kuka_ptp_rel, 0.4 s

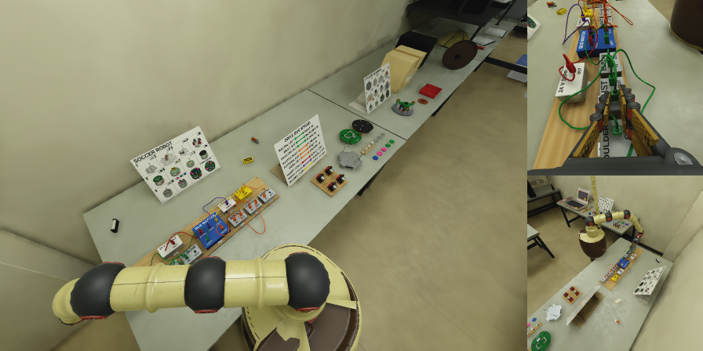R joints -50 81 -4 67 -28 83 -20, 489 340 82, -6 -79 -61, -100 8 -1, 15. Torso joints 352. Base. Camera 35 147 1075, 44 -42 -79, -69 -72 1

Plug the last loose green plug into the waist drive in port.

PTP_REL {A1 0.06, A2 1.04, A3 -0.04, A4 -1.14, A5 -0.04, A6 0.17, A7 -0.12}
GRIP(0.0)
